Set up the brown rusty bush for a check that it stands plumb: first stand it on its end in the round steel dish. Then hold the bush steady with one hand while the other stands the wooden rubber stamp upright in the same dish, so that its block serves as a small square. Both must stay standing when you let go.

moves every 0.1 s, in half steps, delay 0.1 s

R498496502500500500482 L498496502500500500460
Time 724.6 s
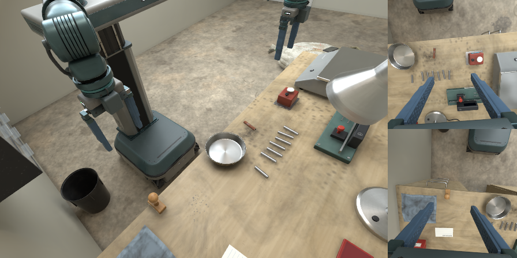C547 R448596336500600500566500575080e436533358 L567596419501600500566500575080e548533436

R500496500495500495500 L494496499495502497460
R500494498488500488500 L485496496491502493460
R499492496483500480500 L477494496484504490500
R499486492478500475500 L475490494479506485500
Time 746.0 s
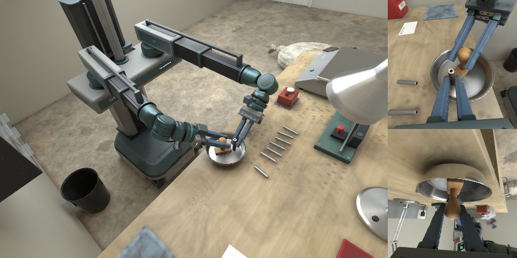C547 R517654372583554514484500599029e450620384 L523660373449564442425500566010e538620428

hold
R498498502498500500519
hold
hold
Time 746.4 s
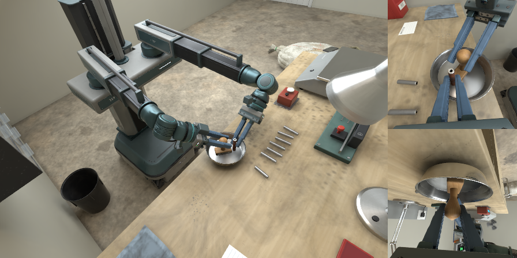C547 R517654372583554513484500599029e450620384 L523660373449564442425500566010e538620428

R498498500
hold
hold
R496494501
R480486499501500494500
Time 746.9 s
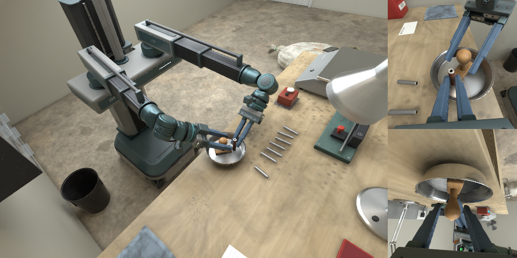C547 R517654372583555513484500599048e450620384 L523660373449563442425500566010e538620428

R459474494502500488500
R440460491505500481500
R427450489504500475500
R425448488504500475500
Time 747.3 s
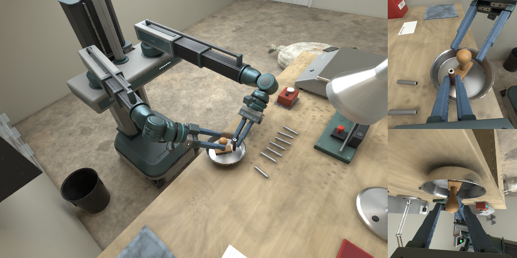C547 R509649371587547514484500599048e441619383 L523660373449564442425500566010e537619428

R431452489504500477500
R459470494502500486500
R488488500 L500500502
hold
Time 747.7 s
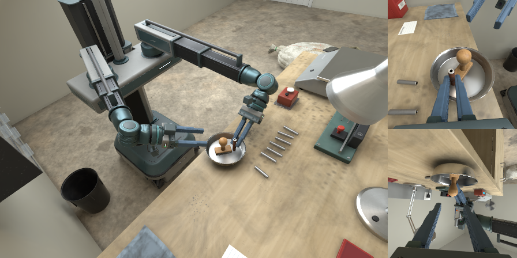C547 R496641369593533515484500599048e426619382 L523660373449564442425500566010e537619428

hold
L500500502500500500517
hold
hold
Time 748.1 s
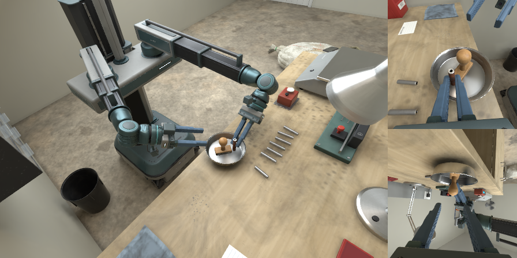C547 R496640369593533515484500599048e426619382 L523660373449564442425500566010e537619428

hold
hold
hold
L501494504
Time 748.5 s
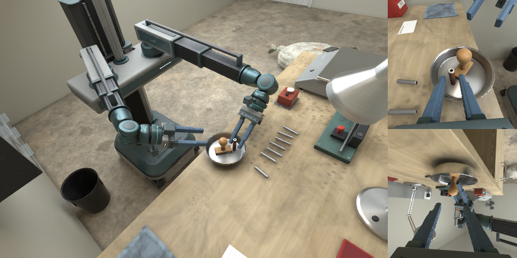C547 R496641369593533515484500599048e426619382 L523660373450564442425500566027e537619428

L511482517493500505500
L525468530486500512500
L540452546480500517500
L545440556477500520500
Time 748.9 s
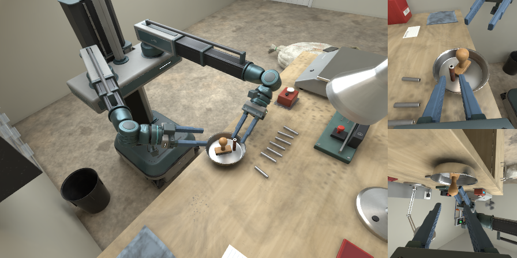C547 R496640369593533515484500599048e426619382 L528654379445555437425500566027e544619436

L548436557475500522500
L543440552477500520500
L525462530486500512500
hold
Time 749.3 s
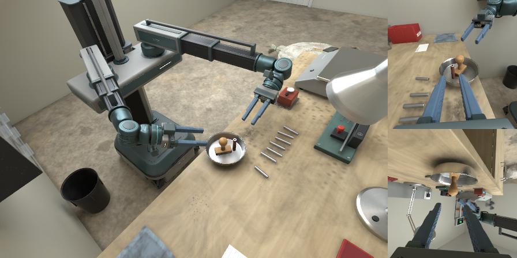C547 R496640369593533515484500599048e426619382 L537643389439538430425500566027e555619448

hold
hold
hold
hold
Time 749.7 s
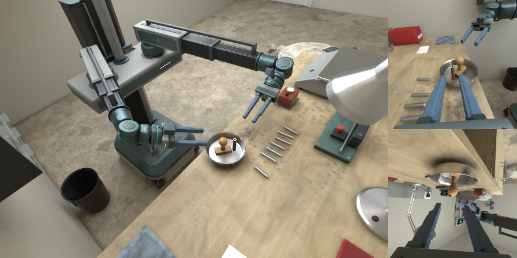C547 R496640369593533515484500599048e426619382 L537643389439537430425500566027e555619448

hold
hold
hold
L498496502
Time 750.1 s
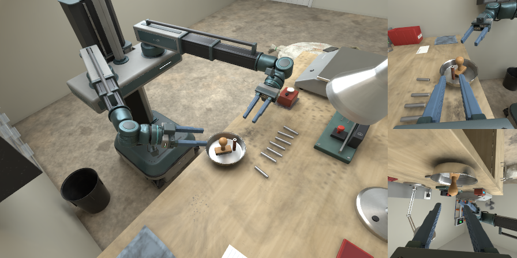C547 R496640369593533515484500599048e426619382 L537643389439537430425500566027e555619448

done
